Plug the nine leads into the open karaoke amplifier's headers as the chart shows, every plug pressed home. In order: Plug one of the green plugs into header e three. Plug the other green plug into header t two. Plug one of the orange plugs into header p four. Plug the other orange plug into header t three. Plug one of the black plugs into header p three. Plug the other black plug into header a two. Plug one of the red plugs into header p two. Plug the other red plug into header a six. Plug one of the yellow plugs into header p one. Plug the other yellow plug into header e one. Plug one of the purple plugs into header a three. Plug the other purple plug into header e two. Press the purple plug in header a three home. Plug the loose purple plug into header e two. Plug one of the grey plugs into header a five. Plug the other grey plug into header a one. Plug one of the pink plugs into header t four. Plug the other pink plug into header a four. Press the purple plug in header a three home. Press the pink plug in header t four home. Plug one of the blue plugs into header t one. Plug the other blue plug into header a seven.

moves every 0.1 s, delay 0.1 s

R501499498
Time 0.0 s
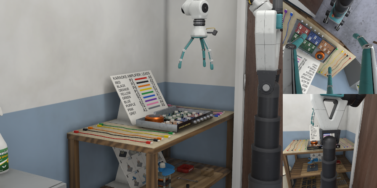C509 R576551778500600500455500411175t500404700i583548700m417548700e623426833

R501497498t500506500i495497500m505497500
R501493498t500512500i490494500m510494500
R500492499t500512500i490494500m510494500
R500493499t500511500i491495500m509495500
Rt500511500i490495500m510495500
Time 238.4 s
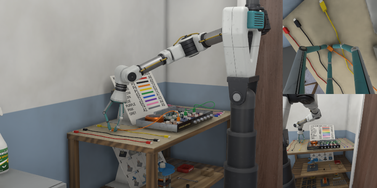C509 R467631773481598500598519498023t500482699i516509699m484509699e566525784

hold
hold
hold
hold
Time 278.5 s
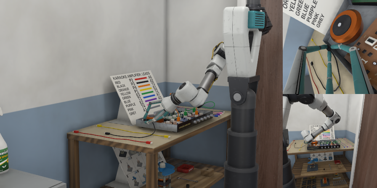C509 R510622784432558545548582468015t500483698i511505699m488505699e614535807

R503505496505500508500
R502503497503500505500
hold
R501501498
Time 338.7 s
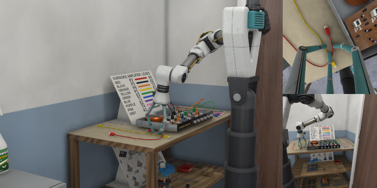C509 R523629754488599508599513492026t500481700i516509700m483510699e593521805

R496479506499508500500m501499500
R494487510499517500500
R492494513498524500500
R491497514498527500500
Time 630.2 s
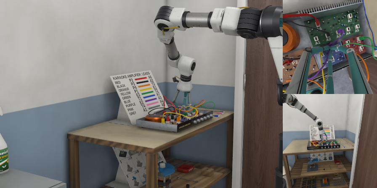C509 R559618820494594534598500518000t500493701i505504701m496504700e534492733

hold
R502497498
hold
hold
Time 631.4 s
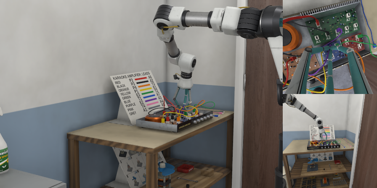C509 R560614819494595531599501514000t500494701i505504701m496504700e533490731

R513486495483523506500
R515489495482525507500
R516493495481525507500
R517497497481525507500
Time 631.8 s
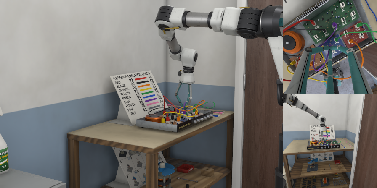C509 R563610817493598516599509490000t500493701i505504701m496504700e536492735

R516500498481525507500
R514502499482523507500
R512503500484521507500
R509503501488516505500
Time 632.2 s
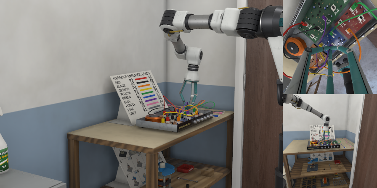C509 R567610815487599498591511460000t500493701i505504701m496504700e542496745

R506502501492511504500
hold
hold
R501499498
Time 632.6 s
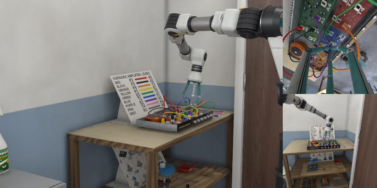C509 R569611815481598489584510446000t500493701i505504701m496504700e547499751

hold
hold
hold
hold
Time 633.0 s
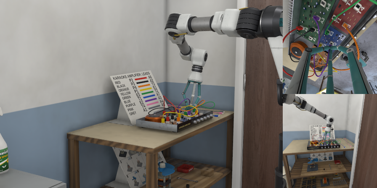C509 R569612815481597489583510446000t500493701i505504701m496504700e547499751

hold
hold
R500498498500501500500
hold
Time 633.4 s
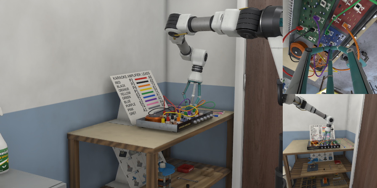C509 R569612815481597489583510446000t500493701i505504701m496504700e547499751

hold
hold
R499500498503498499500
R499500497506496498500
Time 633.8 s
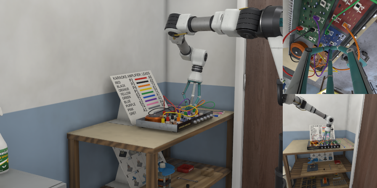C509 R569611815481597489583510445000t500493701i505504701m496504700e547499751

R498501496509495498500
R499501495510495498500
hold
R500500497504498499500
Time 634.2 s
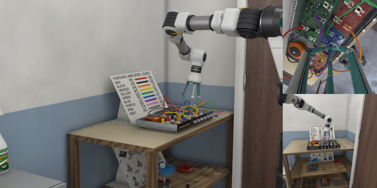C509 R569612814483599497586513450000t500494701i505504701m496504700e544497748

hold
hold
R501498499
hold
hold
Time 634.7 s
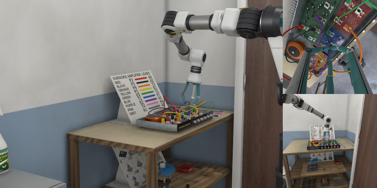C509 R569613814484599499586514452000t500494701i505504701m496504700e543496746

hold
R502499499t500513495
R502500499i487491494m512491495
R502501499m511492495
R501501499
R501501499500500499500
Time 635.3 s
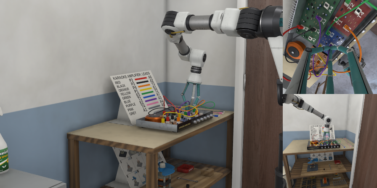C509 R569613814484599499586514452000t500493701i505504701m496504700e543496746

R500501498500500498500t500512495
R499501498500500495500
R498502498501500492500
R497502499501500489500i488492495
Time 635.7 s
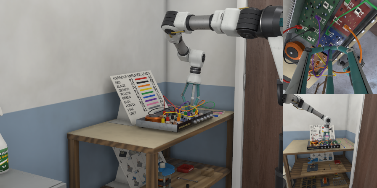C509 R569614814487599499587511452000t500493701i505504701m496504700e543496746

R496501499501500488500
R496501499501500490500
hold
R500500499
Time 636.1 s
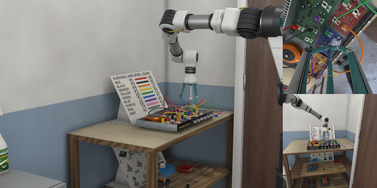C509 R569614815499600500588501452000t500493701i505504700m496504700e541495743

hold
R501500499
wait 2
R501502499t500512496m510493496
R500504499i489493495
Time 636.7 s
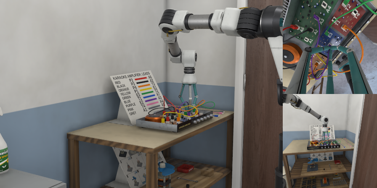C509 R569614814500600500588500452000t500493701i505504700m496504700e540495742

R500505499m509493496
R500506499t500511496
R500507499i490493496
R500508499
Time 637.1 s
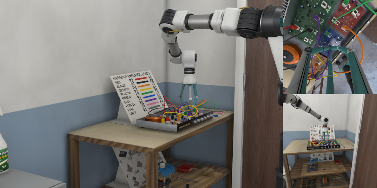C509 R569615815500600500588500452000t500494701i505504700m496504700e540495743

R499509499
R499509499
hold
hold
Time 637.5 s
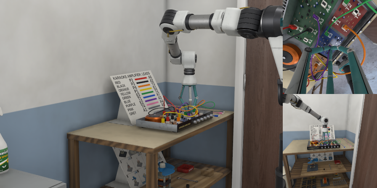C509 R568616815500600500588500452000t500494700i505505700m496504700e541496743

hold
R501501499
R501499499t500510497m508493497
R501498499500500500500t500504498i495496498m503496498
Rt500494499i505501499m493502499
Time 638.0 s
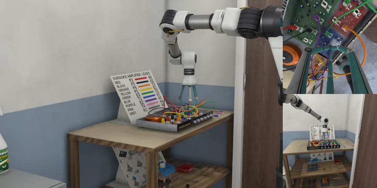C509 R568616815500600500588500452000t500494701i505505700m496504700e541496743

Rt500487499i512505499m487505499
Rt500486500i513507500m486506500
hold
Rt500498500i503502500m497502501
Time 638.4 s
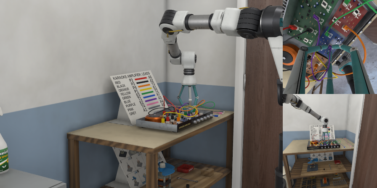C509 R568616815500600500588500452023t500482700i515509699m485509699e540496743

hold
Rm501499500
R501495499
R502490499
R502485499
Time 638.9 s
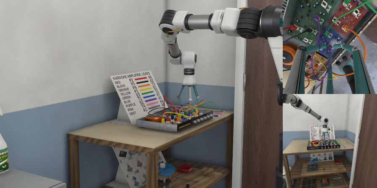C509 R568616815500600500588500452029t500480700i518511699m482510700e540495743

R502480499
R502474499
R502471499
R501477499
